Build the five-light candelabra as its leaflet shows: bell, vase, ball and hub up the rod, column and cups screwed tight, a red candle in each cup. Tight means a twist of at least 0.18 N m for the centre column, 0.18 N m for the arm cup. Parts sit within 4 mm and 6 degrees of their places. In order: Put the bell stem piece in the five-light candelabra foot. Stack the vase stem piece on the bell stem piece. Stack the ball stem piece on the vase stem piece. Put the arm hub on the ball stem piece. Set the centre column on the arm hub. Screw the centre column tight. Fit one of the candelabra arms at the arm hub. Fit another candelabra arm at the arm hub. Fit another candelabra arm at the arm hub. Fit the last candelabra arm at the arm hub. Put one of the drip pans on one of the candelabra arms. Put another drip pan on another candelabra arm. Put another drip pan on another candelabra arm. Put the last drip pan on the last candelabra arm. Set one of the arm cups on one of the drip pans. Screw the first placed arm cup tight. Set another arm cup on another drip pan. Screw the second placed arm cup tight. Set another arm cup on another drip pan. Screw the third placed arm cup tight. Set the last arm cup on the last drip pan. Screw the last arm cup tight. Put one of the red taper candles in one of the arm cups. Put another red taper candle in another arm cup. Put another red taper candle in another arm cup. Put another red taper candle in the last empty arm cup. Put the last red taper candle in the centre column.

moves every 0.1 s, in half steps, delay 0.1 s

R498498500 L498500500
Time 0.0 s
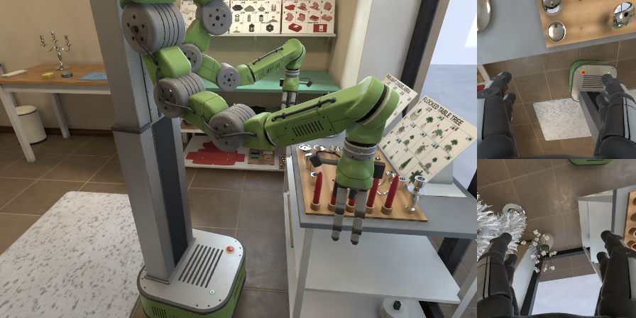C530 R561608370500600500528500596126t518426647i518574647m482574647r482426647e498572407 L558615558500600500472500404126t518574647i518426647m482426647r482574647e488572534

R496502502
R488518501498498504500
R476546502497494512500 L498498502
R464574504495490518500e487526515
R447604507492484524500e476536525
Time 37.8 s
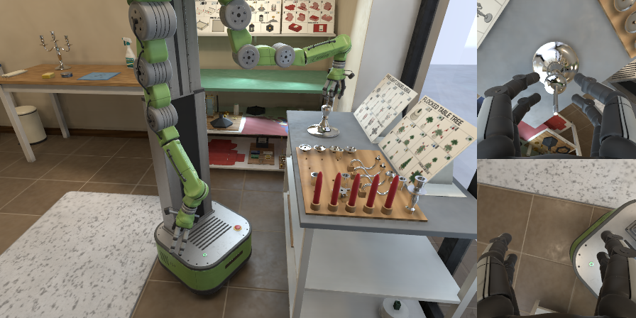C530 R436722465462592487485508599126t518426647i518574647m482574647r482426647e427602503 L623616607497600501425499434048t519532647i518468647m482468647r482532647e550561587

L524510445500464498500t500495499i500506499m500507499r500494499
L501524448500464498500t500499500i500502500m500502500r500498500
L477538454498464498500
L462546463498462496500
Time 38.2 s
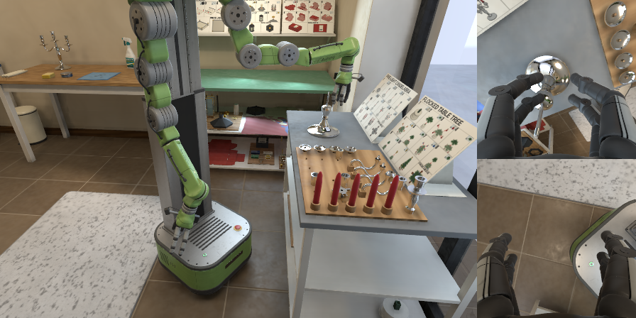C530 R437722465462592487485508599126t518426647i518574647m482574647r482426647e427602503 L627619596498600501445499416039t519527646i518473646m482473647r482527646e553558583

L460552467500462496500m500499500e457542483
Re502498498 L468558466500462498500e465540484
L480562463500462500500
L492562465500462498500
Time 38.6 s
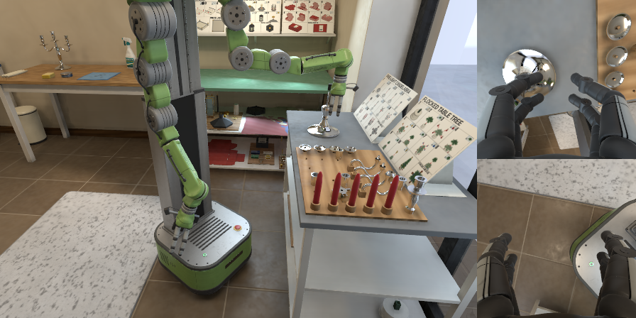C530 R436722465463592487485508599126t518426647i518574647m482574647r482426647e427602503 L620631589499600500470500405040t519528647i518472647m482472647r482528647e545566579

L496554468500468498500
L498540476500474498500
L499520488500486498500
L498506496
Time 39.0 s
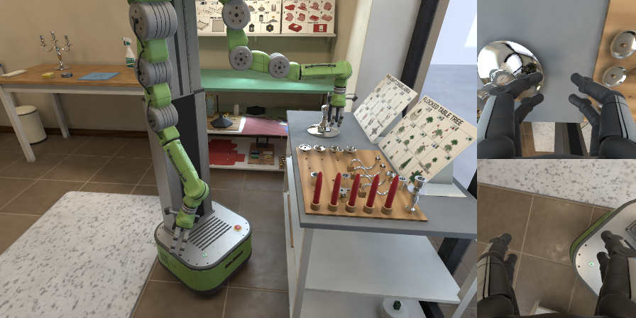C530 R437722465462592487485508599126t518426647i518574647m482574647r482426647e428602502 L620641583500600501492501400040t519528647i518472647m482472647r482528647e544570576

hold
hold
B503499500
B512497500
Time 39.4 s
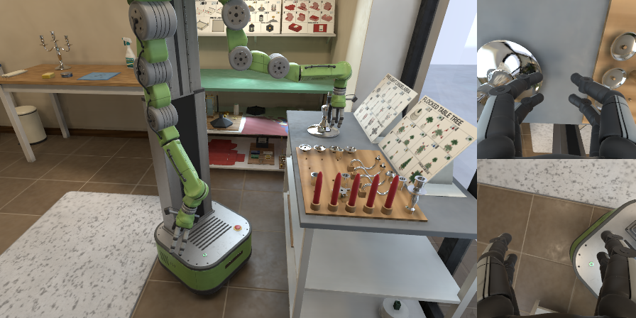C530 R437722465462592487485508599126t518426647i518574647m482574647r482426647e427602502 L620642583500600501492501400040t519528647i518472647m482472647r482528647e544570576

L498498498 B524495500
B535492499
B545490499
B552488499
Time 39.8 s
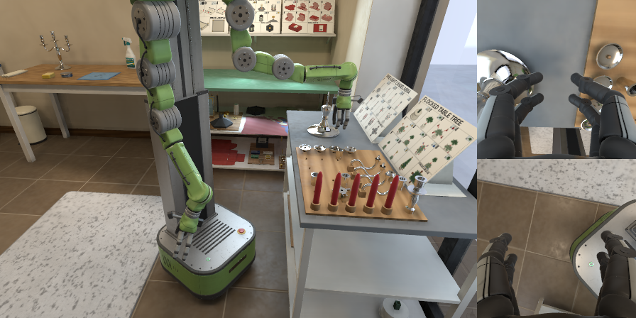C530 R443722456463592487485508599126t518426647i518574647m482574647r482426647e433602495 L626641574501600500492500400040t519528647i518472647m482472647r482528647e549570569

B556487499
B556487499
B554488500
B549489500
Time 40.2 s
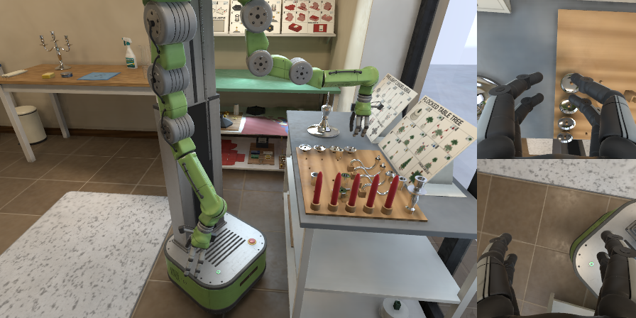C530 R457723437462592487485508599126t518426647i518574647m482574647r482426647e446602477 L641642554500600501492501400040t519528647i518472647m482472647r482528647e563570550

B540490499
B530493499
B518496500
hold
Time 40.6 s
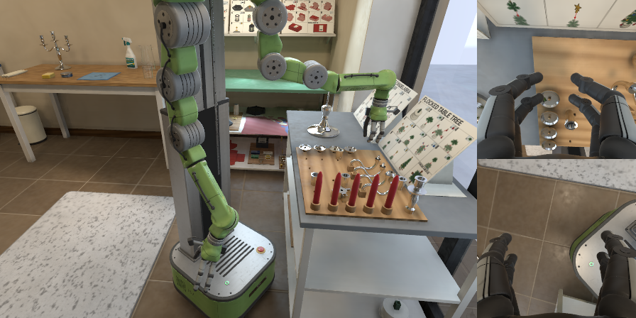C530 R467723423462592487485507599126t518426647i518574647m482574647r482426647e458602462 L651642540500600501491501400040t519528647i518472647m482472647r482528647e574570535

hold
hold
hold
hold
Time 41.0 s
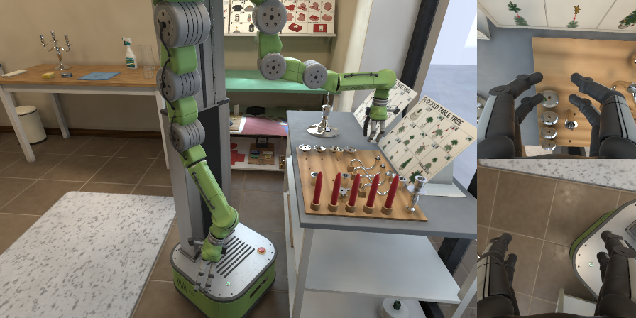C530 R467722424463592487485508599126t518426647i518574647m482574647r482426647e458602462 L651641542500600500492500400040t519528647i518472647m482472647r482528647e574570535

hold
hold
hold
hold
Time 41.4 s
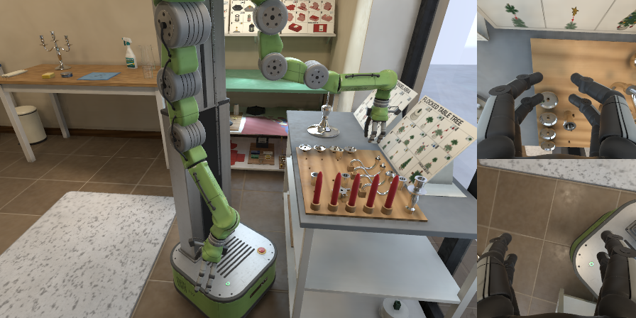C530 R467723423462592487485508599126t518426647i518574647m482574647r482426647e458602461 L651642540500600501491501400040t519528647i518472647m482472647r482528647e575570534

hold
L510502475
L524506445
L533508418
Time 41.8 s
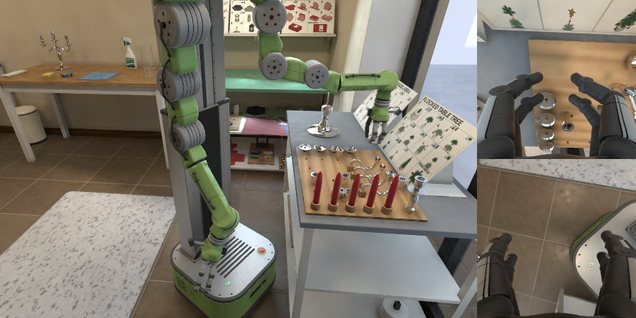C530 R467722424462592487485508599126t518426647i518574647m482574647r482426647e458602461 L653642537500600500491501400040t519528647i518472647m482472647r482528647e575570534

L535512400
L527514392
L517514389
L501514388498498498500
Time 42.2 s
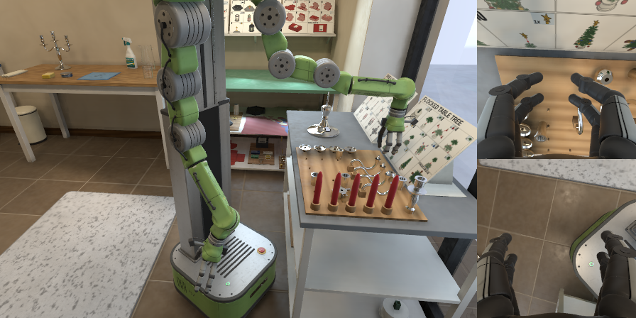C530 R467722423462592487485508599126t518426647i518574647m482574647r482426647e458602461 L659645517500600501491501400040t519528647i518472647m482472647r482528647e583567526

L489514391
L478514406498500500500
L479508428
L485506461
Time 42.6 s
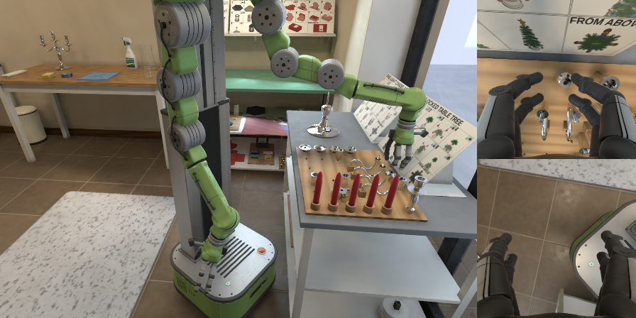C530 R467722423462592487485508599126t518426647i518574647m482574647r482426647e458602461 L657649496500600501492501400040t519528647i518472647m482472647r482528647e586566516

hold
L498498500
hold
hold
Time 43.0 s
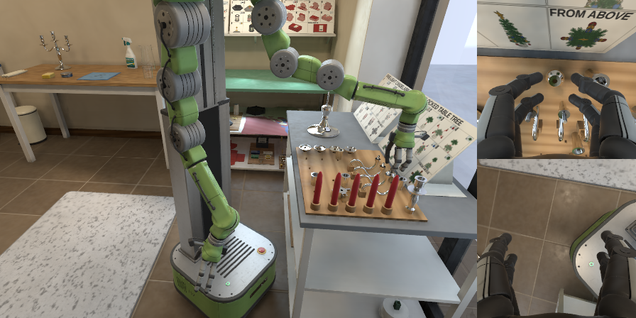C530 R467722423462592487485508599126t518426647i518574647m482574647r482426647e458602461 L656649493500600500492500400040t519528647i518472647m482472647r482528647e585566514

hold
L496508502
L494520502
L494536504
L494546504t500497500i500504500m500503500r500497500
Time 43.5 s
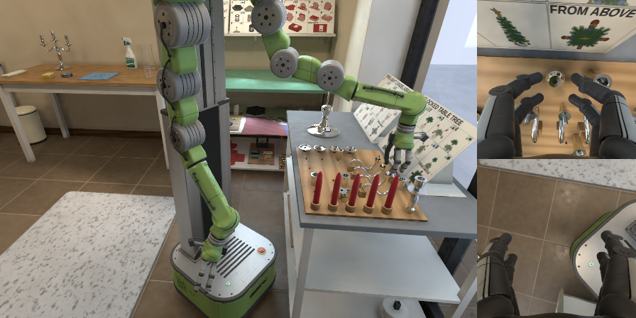C530 R467722423462592487485508599126t518426647i518574647m482574647r482426647e458602461 L656651493500600500492500400040t519528647i518472647m482472647r482528647e585566514

L496544504t500491500i500509500m500509500r500492500
L498534502t500488500i500513500m500512500r500488500
L500516500t500491500i500508500m500509500r500491500
Lt500495499i500508498m500507498r500493498
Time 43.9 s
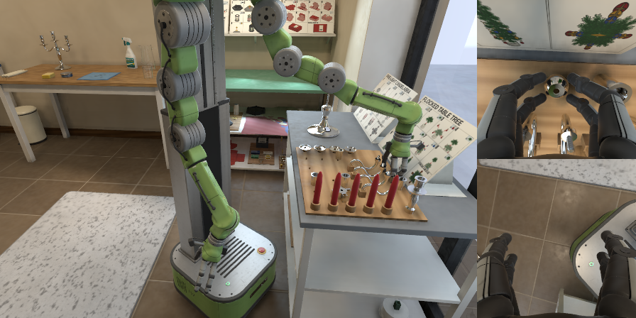C530 R467722423462592487485508599126t518426647i518574647m482574647r482426647e458602461 L655660493499600500492500400025t519520647i518479647m482479647r482522647e587568514

Lt500493496i500513494m500512495r500488495
Lt500490495i500517492m500517492r500484493
hold
Lt499488496i500515495m500516494r500484495
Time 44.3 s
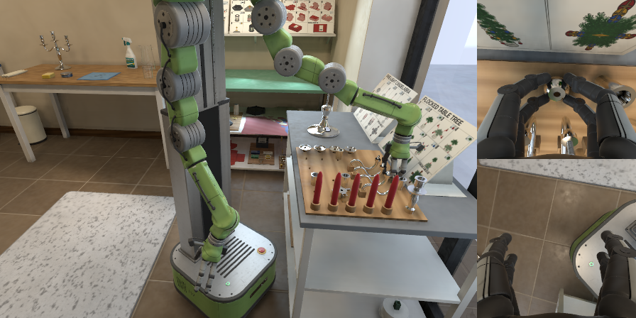C530 R467722423462592487485508599126t518426647i518574647m482574647r482426647e458602461 L655661493500600500492500400016t519517646i518485645m482483646r482517645e587568513

hold
Lm500516494r500484494
Lt499488495i500515494m500517494
Li500516494
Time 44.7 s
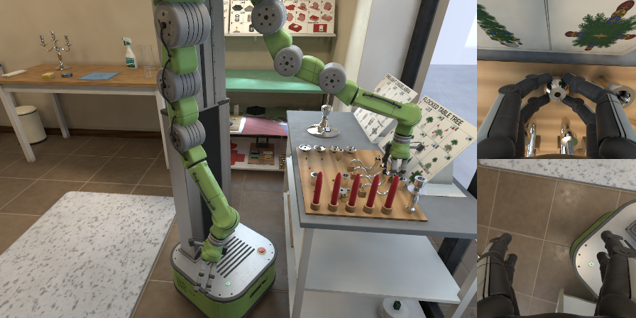C530 R467722423462592487485508599126t518426647i518574647m482574647r482426647e458602461 L655661493500600500492500400014t519516646i518486645m482484645r482515646e587568513

L498494502t499487495i500516493m500518493r500483493
L498472502i500517493m500519492
L500446504t499487494r500482493e484498507
L505420514t499486494i500518492m500520491r500481492
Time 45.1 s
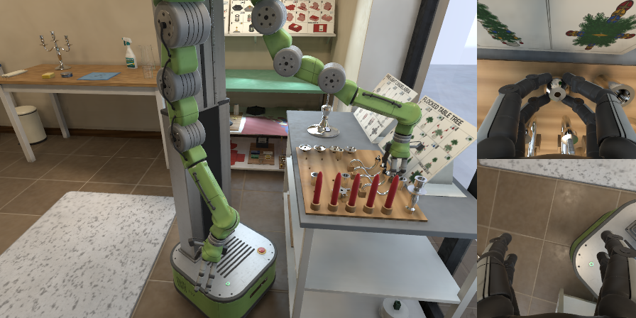C530 R467722423462592487485508599126t518426647i518574647m482574647r482426647e458602461 L655659494500600500492500400014t520515646i518486645m482484646r482515645e586568514

L506408528
L501406548m500521491
L492414566
L481424581
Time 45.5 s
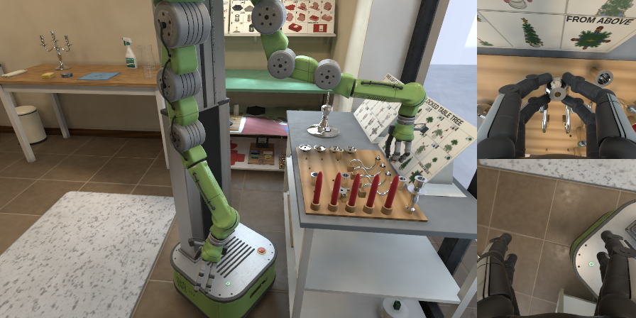C530 R467722423462592487485508599126t518426647i518574647m482574647r482426647e458602461 L657642499501600500492500400014t520515646i518486645m482484645r482515645e582566517

L474434591
L468444596
L464450598
L461456600
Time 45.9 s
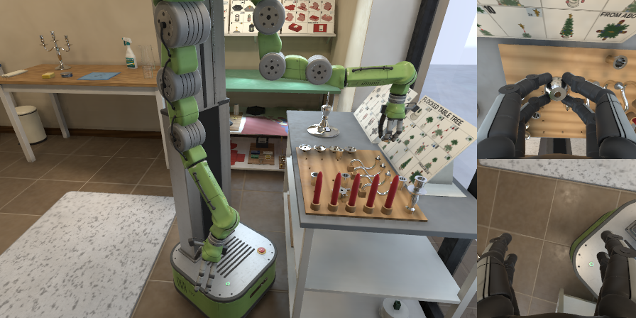C530 R467722423462592487485508599126t518426647i518574647m482574647r482426647e458602461 L652628517501600500492500400014t520515646i518486645m482485645r482515645e575563526

L461460602t498486494i501518493m501520492r501481492
L459462602e470498534
L459462602
L457464601i501518492m501520491r501482492
